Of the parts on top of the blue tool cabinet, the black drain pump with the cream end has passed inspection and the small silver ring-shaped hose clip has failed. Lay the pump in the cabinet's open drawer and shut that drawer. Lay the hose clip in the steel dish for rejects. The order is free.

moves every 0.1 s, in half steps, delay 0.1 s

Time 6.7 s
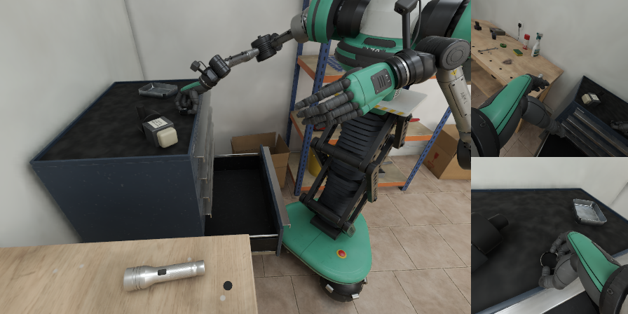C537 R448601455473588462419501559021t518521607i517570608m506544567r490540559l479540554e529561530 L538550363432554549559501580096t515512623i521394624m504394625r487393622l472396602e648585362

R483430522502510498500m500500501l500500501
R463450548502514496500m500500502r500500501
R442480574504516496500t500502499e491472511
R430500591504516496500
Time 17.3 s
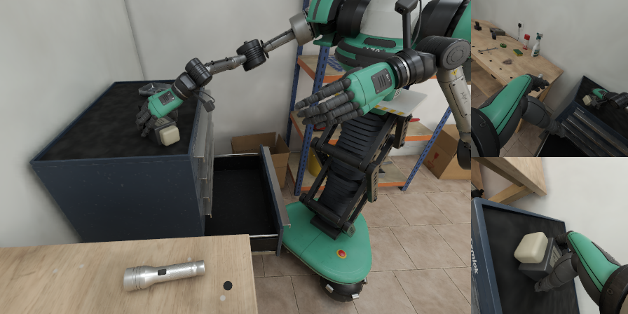C537 R436595415461586532426491434092t515492624i521602625m504595625r488597622l472581609e513559490 L538550363432554549559501580096t515512623i521394624m504394625r487393622l472396602e648585362

Rm500495500r500496500l500495500
Rm500495500r500496500l501500500
Rm500495500r500496500
Rm500495500r500496500
Rm500495500r500495500
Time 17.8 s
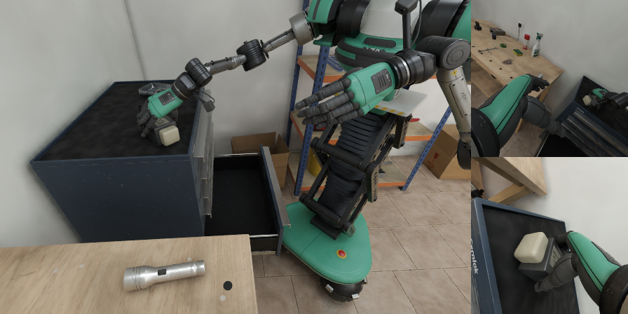C537 R436595415461586532426492434088t515492624i521602625m504588625r488591622l473580609e513559490 L538550363432554549559501581096t515512623i521394624m504394625r487393622l472396602e648585362

Rt500503501m500500501r499500500l500503500
Rt501517503i500495502m500497500l500512499
Rt501532502i500487503m500494499r500501500
Rt501539500i500481504m500489498r500496500
Rt500532499i500483503m500486498r501494500
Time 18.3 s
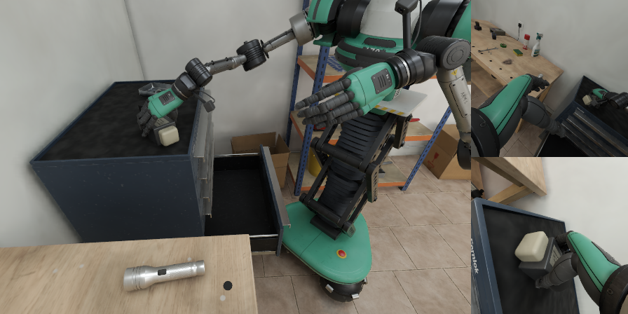C537 R436595415461586532426491434077t516501626i521599626m504588626r487590622l472590609e513559490 L538550363432554549559501581096t515512623i521394624m504394625r487393622l472396602e648585362

Rt500531498i500483502m501484497r500493500l500499500
hold
Ri500485502
R500498500t500533498i500492501
R500488500
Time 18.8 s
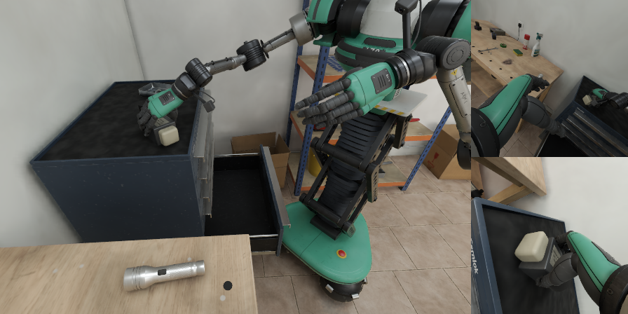C537 R436595415461586532426491434072t515502625i521591628m504586625r487589622l473591608e513559490 L538550363432554549559501581096t515512623i521394624m504394625r487393622l472396602e648585362

R500478500
R498466500
R500460498
R502458498
